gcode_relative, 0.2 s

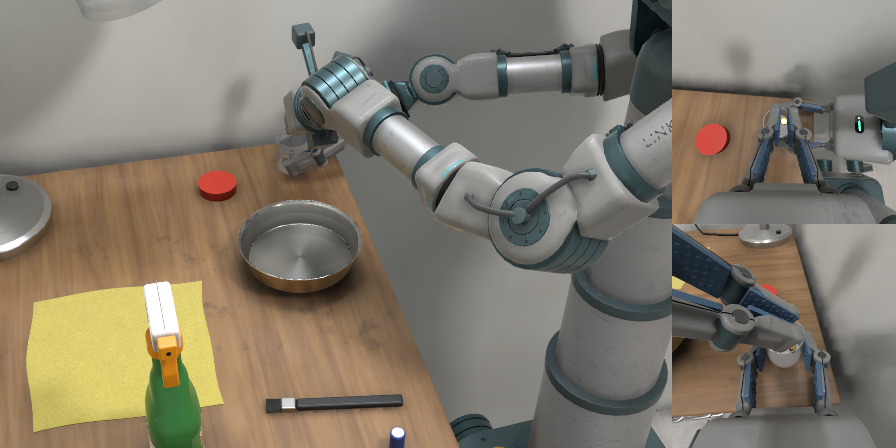R 358 -311 20, 89 -9 -44, -10 -100 1, 42. L 350 -307 73, 1 -74 -67, -100 0 -1, 8. Camera 664 823 870, -24 -73 -64, -96 30 2

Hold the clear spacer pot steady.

T1 G91 G1 X0.0 Y0.0 Z0.0 A0.0 B0.0 C0.0 S39.2
T2 G91 G1 X0.4 Y0.6 Z-0.1 A0.1 B0.1 C-0.1 S22.3
